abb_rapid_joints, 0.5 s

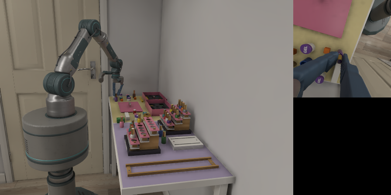R joints -30 36 101 3 44 -40, 507 281 838, -3 2 -100, -93 37 4, 12. Torso joints 100. Base. Camera -228 -1253 1305, 54 80 -28, 83 -55 3
MoveAbsJ [-29.6,35.6,101.0,2.8,44.4,-40.5], vmax, fine, tool0;
g_MoveTo 12.5;
Set_torso [100.5];
Set_base [0.0,0.0,0.0];

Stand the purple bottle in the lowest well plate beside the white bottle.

MoveAbsJ [-28.7,30.6,101.9,2.6,48.6,-41.1], vmax, fine, tool0;
g_MoveTo 0.0;
Set_base [0.0,0.3,0.0];
